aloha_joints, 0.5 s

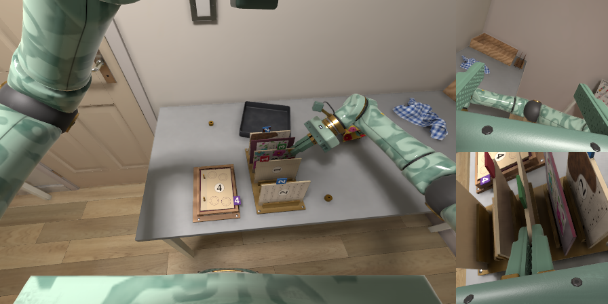R joints 50 39 -46 66 -110 107 -112, 490 -220 106, -21 73 -65, 97 9 -21, 3. L joints 83 15 -46 123 -128 59 23, 354 -117 575, 15 -99 -7, -96 -16 23, 110. Torso joints 368. Base. Head 0 54. Camera 129 0 594, 59 0 -81, 0 -100 0
[1.442, 0.259, -0.806, 2.143, -2.240, 1.033, 0.406, 1.00, 0.880, 0.676, -0.802, 1.145, -1.922, 1.868, -1.956, 0.03, 0.368, 0.000, 0.000, 0.000, -0.002, 0.942]

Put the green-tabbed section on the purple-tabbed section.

[1.441, 0.259, -0.806, 2.143, -2.241, 1.033, 0.406, 1.00, 1.024, 0.711, -0.793, 1.222, -1.917, 1.997, -1.848, 0.04, 0.368, 0.000, 0.000, 0.000, -0.002, 0.942]
